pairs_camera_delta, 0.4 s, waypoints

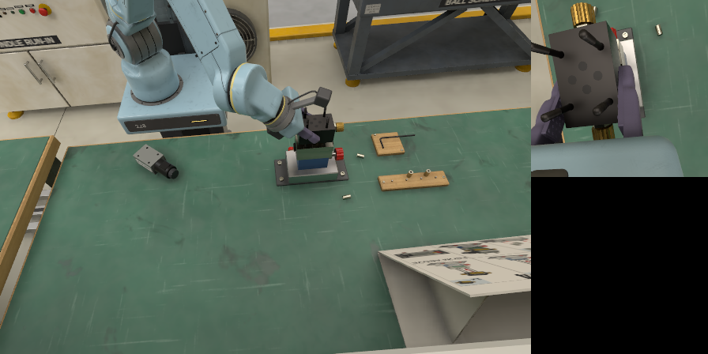R 99 -85 647, 73 34 59, 6 83 -56, 46. Base. Camera 654, -5 -56 -83

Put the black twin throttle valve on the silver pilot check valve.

position x=+0 y=+8 z=+13 rotation rx=+0.4 ry=+0.2 rz=-0.2 grip=-10
